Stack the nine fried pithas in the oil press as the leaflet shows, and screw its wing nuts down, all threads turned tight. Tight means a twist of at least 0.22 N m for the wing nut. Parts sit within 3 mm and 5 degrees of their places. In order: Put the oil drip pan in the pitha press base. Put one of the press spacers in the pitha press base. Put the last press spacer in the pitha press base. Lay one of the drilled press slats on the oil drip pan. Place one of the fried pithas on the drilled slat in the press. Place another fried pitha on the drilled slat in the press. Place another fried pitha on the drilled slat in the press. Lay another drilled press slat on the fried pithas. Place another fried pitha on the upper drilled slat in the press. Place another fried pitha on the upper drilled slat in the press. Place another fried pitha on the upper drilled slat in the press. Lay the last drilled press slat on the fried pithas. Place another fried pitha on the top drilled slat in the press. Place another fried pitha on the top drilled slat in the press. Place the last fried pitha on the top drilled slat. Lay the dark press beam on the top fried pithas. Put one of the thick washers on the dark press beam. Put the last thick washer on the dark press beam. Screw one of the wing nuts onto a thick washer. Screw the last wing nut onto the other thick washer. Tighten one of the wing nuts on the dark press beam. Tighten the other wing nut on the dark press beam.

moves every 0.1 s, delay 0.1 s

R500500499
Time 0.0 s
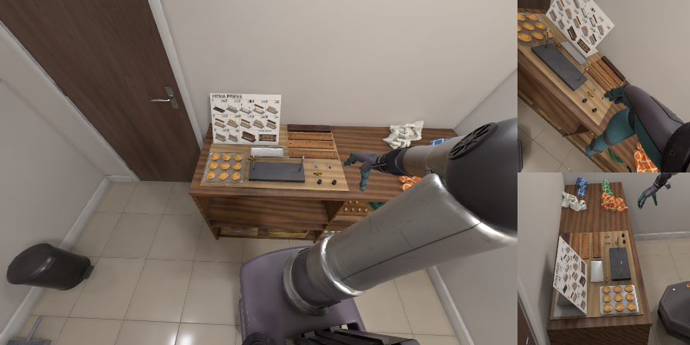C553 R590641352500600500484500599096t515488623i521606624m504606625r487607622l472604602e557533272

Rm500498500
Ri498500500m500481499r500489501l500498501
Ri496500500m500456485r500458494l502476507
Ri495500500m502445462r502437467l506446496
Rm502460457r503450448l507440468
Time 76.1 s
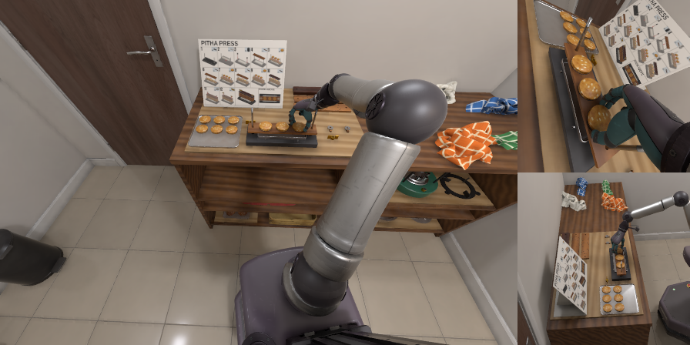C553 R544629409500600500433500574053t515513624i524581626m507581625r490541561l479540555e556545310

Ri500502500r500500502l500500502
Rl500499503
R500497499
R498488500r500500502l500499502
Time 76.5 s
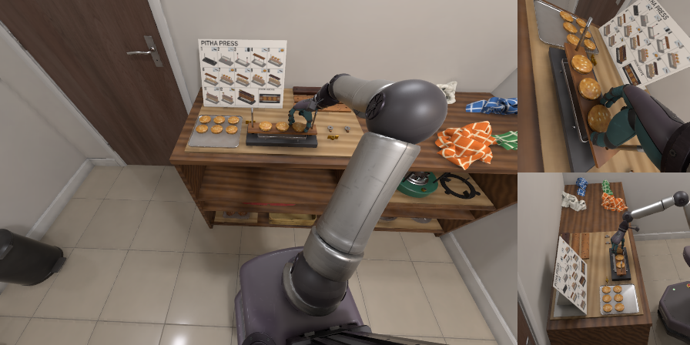C553 R544629409500600500433500574061t515509624i524585626m507585625r490541563l478540557e556545310

R495477501500502500500
R483469503500507500500r500500502l500500501
R471468506500512500500
R460471509501516500500r500499501
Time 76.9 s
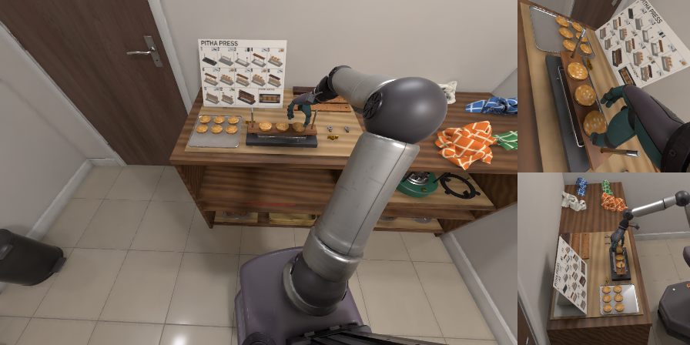C553 R539621411500600500438500578062t515509624i524585626m507585625r490541565l478539559e551543307

R456477511501519500500
R455485511501520500500r500499501
R455493510501520500500
R461502508501516500500
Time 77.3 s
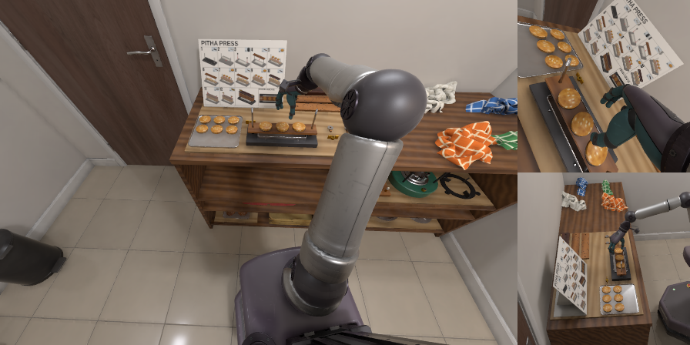C553 R526615414500600500455500589062t515509624i524585626m507585625r490540566l478539559e543540306

R470508506501512500500
R483508504500507500500
hold
hold
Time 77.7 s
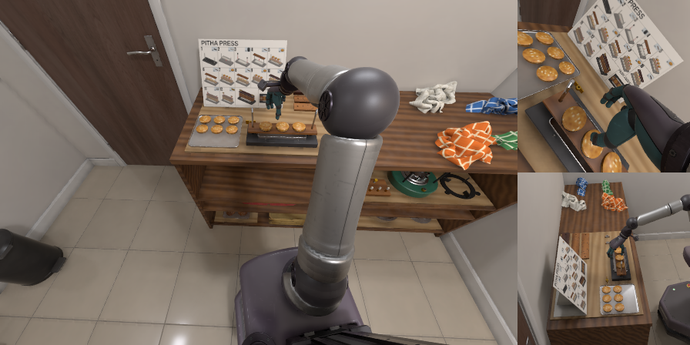C553 R516617417500600501467499594062t515509624i524585626m507585625r490540566l478539559e535540307

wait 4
R501500499
R502500499
hold
hold
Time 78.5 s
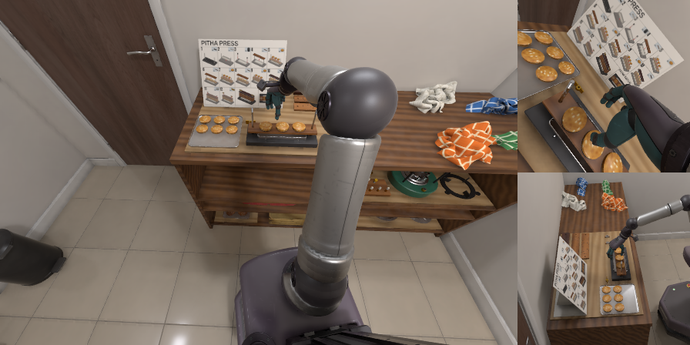C553 R516617417500600501468499595062t515509624i524585626m507585625r490540566l478539559e535540307

hold
R500499499
B504495497
B512486491
B521475485
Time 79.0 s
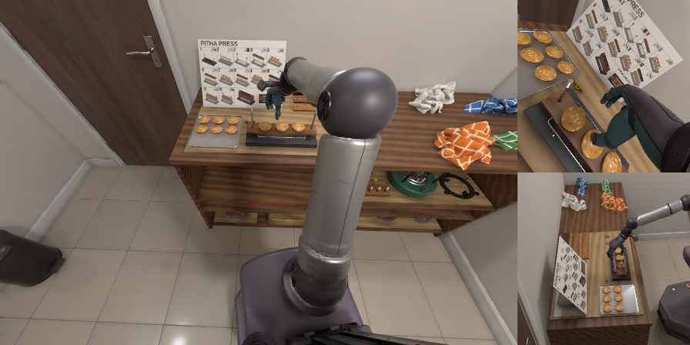C553 R516617417500600501467499595062t515509624i524585626m507585625r490540566l478539559e535540307

B529466479
B534459475
B538454471
B540451469
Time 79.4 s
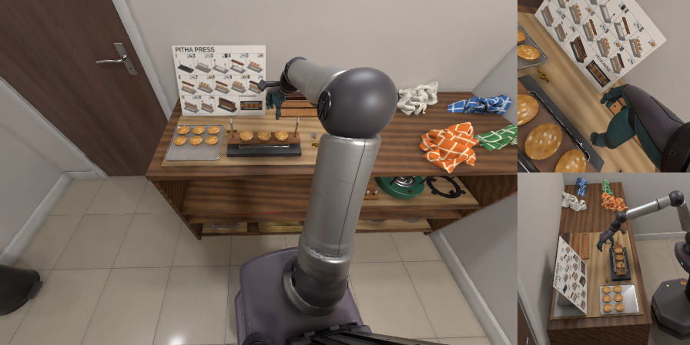C553 R517617417500600501468499595062t515509624i524585626m507585625r490540566l478539559e532540305

B541450469
B540451470
B536455473
B531462476
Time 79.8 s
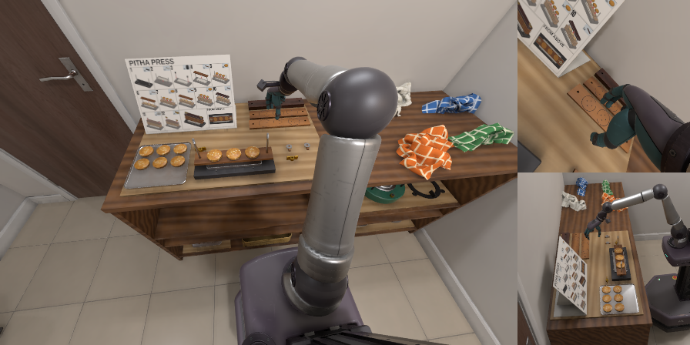C553 R516617417500600501468499595062t515509624i524585626m507585625r490540566l478539559e532540304

B525470481
B518480487
B509490493
hold
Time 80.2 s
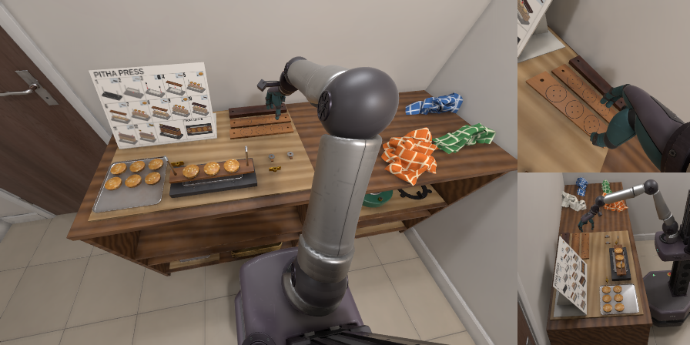C553 R516617416500600500467499595062t515509624i524585626m507585625r490540566l478539559e533540305

hold
hold
hold
hold
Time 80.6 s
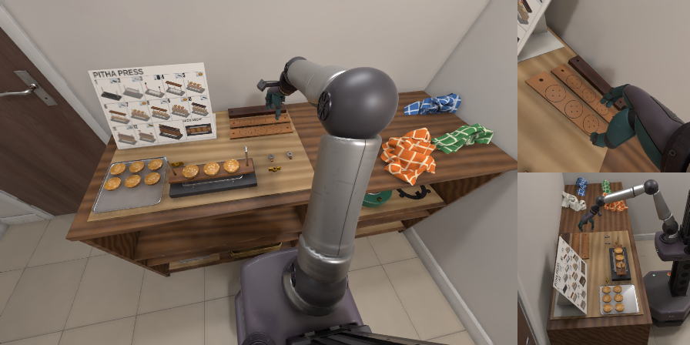C553 R516617417500600501467499595062t515509624i524585626m507585625r490540566l478539559e535540307

hold
hold
R496507500500503500500t500498500i500502500m500502500
R491515501500506500500
R484527503500508500500t500498500
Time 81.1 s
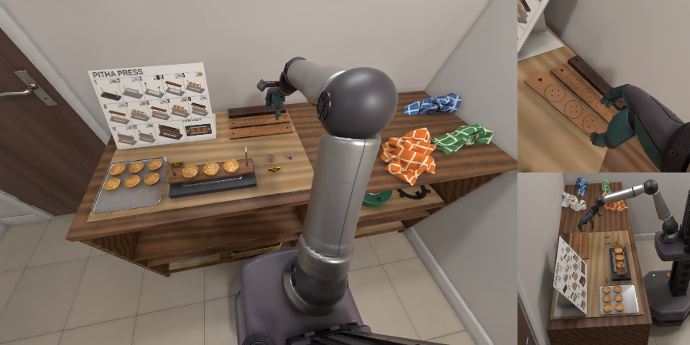C553 R516618417500600501468499595062t515508624i524586626m507586625r490540566l478539559e534540307

R480534504501509500500
R478539504501509500500
R478538504501508500500
R482534503500507500500
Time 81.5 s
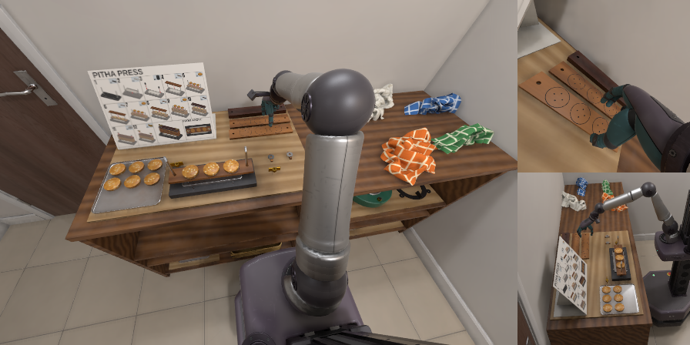C553 R510628419500600501478499598065t515507624i524587626m507587625r490540566l478539559e528542311

R487526502501505500500
R493516501
hold
hold
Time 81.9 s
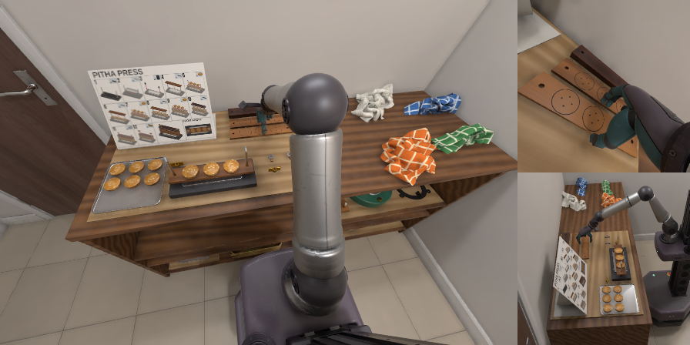C553 R505639420500600501484499599065t515507624i524587626m507587625r490540566l478539559e522545315

hold
hold
R501503497497500500500
R502507496494500500500
R502508496
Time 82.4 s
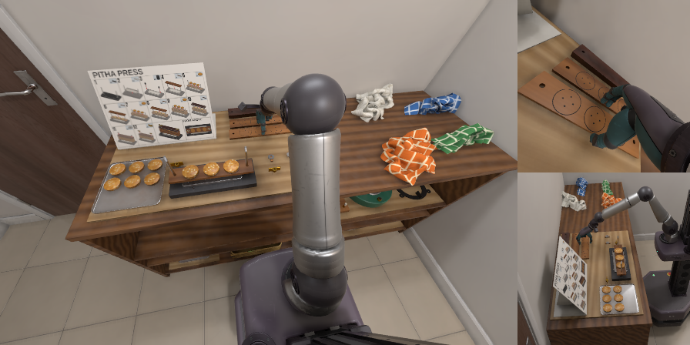C553 R504639420500600501485499599065t515507624i524587626m507587625r490540566l478539559e522546315

R502506498
R501503498
hold
R501500494
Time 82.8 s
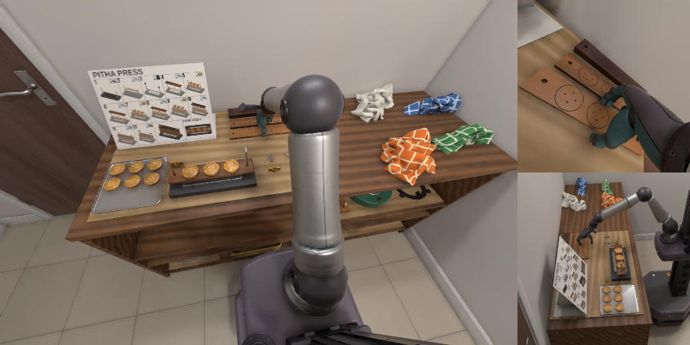C553 R505642419500600496485504599065t515507624i524587626m507587625r490540566l478539559e522547317

R502500491
hold
R501500495m499499500
R500497499
